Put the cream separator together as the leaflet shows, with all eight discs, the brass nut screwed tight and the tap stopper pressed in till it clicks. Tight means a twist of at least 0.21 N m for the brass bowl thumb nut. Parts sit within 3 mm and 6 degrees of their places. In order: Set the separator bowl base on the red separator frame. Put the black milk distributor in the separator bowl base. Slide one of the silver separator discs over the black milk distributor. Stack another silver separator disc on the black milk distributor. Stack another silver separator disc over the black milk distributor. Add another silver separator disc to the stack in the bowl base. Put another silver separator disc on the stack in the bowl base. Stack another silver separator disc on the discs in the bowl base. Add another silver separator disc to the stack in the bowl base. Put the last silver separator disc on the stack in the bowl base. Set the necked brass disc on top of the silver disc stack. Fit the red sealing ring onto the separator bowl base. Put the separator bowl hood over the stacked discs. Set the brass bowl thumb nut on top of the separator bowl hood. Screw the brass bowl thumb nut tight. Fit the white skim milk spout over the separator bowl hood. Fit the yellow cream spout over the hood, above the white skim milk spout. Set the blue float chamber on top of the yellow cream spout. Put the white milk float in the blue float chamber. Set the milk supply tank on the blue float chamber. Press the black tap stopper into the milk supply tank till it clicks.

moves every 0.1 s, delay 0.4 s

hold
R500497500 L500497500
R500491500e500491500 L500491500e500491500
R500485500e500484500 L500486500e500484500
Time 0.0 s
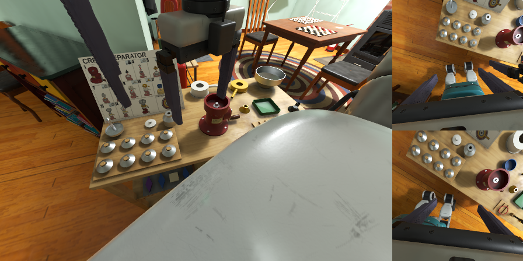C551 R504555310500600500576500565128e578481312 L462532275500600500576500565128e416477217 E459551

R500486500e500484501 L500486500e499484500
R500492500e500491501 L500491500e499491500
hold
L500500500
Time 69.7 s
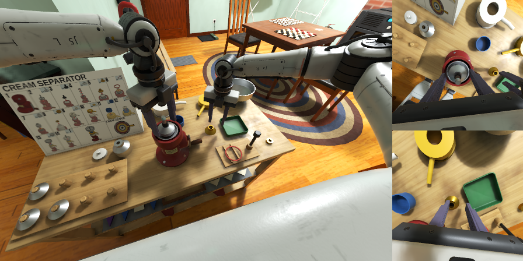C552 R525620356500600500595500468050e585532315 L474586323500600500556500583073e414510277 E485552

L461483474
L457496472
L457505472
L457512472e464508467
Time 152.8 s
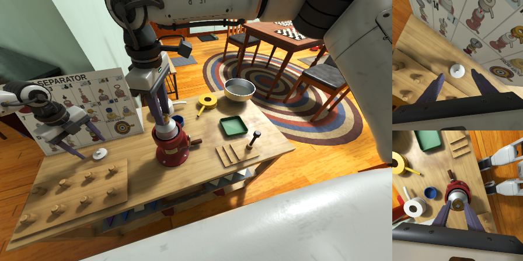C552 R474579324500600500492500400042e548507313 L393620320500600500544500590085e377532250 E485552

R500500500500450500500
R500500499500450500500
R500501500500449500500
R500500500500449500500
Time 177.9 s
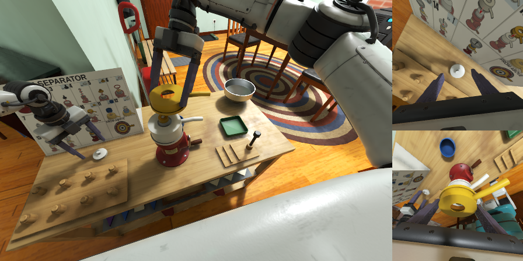C552 R477566330473586456585500448109e557521318 L393620320500600500544500590085e377532250 E485552

R500500500
hold
R500501500
R501506500500499500500
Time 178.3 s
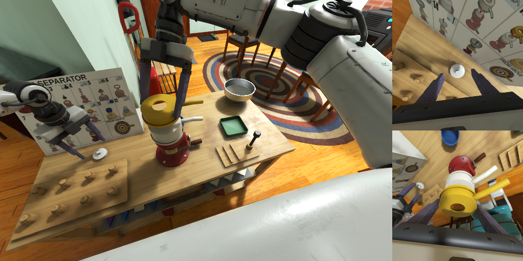C552 R473569322477586454589500455109e554522318 L393620320500600500544500590085e377532250 E485552

R502512500500498500500
R501517500
R500520500
R500518500
R500513500e500504501
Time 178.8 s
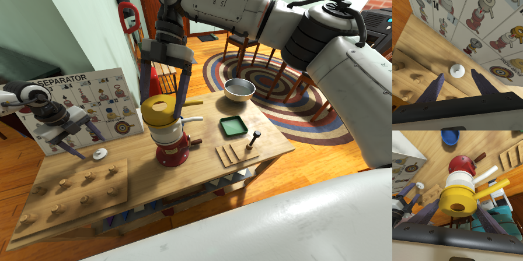C552 R473571322477586454589500455109e554523318 L393620320500600500544500590085e377532250 E485552

R500506500e500498500
Re500498500
hold
hold
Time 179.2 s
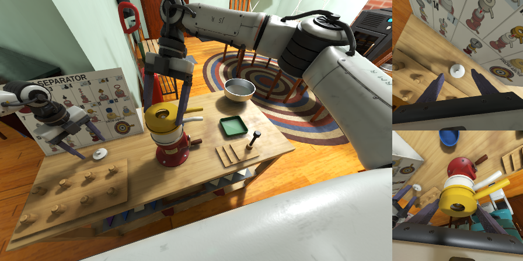C552 R473578322478586454590500456109e555527318 L393620320500600500544500590085e377532250 E485552

R500502500500499500515
hold
hold
hold
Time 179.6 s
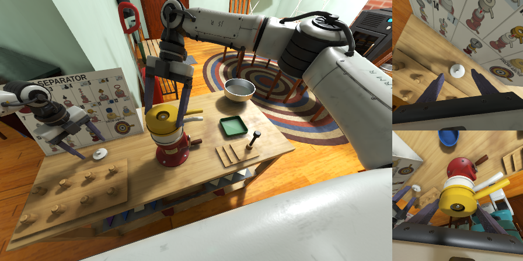C552 R473580322478586453590500456109e555527318 L393620320500600500544500590085e377532250 E485552

R500500500
hold
R500492500
R500480500
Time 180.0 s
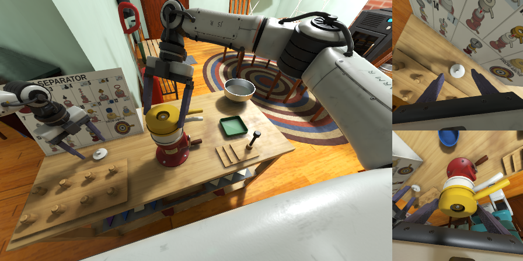C552 R473580322478586453590499457124e554527318 L393620320500600500544500590085e377532250 E485552

R500473503501501500500
R501472509501502500500
R503478518501507499500
R507488529503513498500
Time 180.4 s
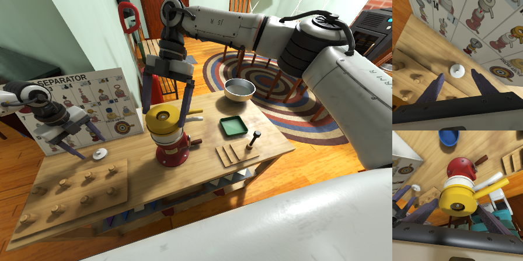C552 R473576322478586453590500457124e554525318 L393620320500600500544500590085e377532250 E485552

R510496534504516497500
R510501533504517497500
R509505530504518497500
R509507528504518497500
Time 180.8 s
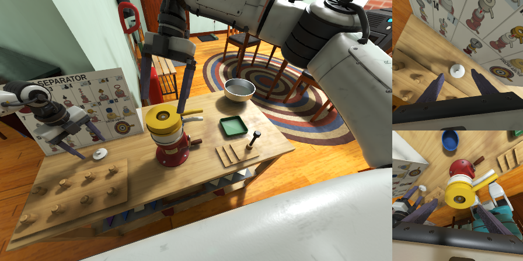C552 R475567330474587458585500447124e554520317 L393620320500600500544500590085e377532250 E485552

R508509526504518497500
R507511524503518496500
R506513523503518496500e504497500
R504515522503518496500e503496499
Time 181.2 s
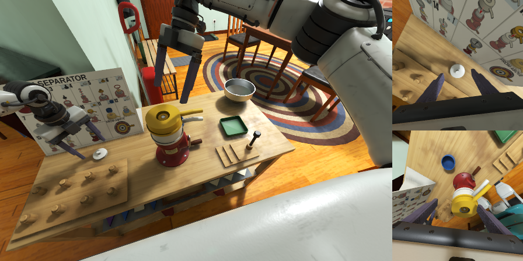C552 R479568344469591471567500426124e559519317 L393620320500600500544500590085e377532250 E485552

R502517520503518495500e499500500
R500519518502518495500e495503501
R498521515502517496500
R496523513502517495500
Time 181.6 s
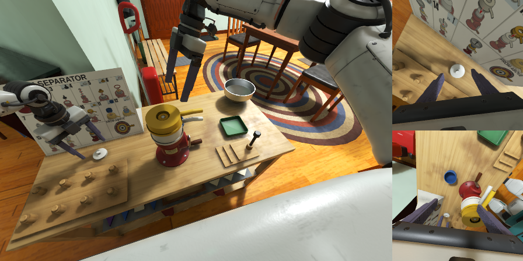C552 R482574354469594484544500410124e561518317 L393620320500600500544500590085e377532250 E485552

R494525510501518495500
R492526507501518495500
R491529506501517495500
R490531504500518495500
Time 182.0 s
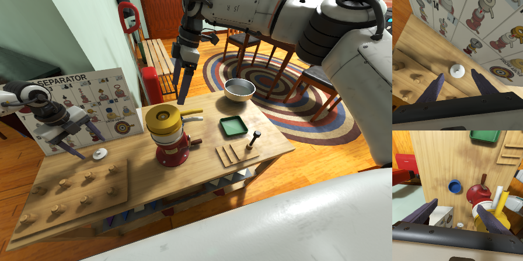C552 R481584361473596495518500402124e558520317 L393620320500600500544500590085e377532250 E485552

R491532502500515496500
R494531501500510498500
R497522500500506499500
R499510500
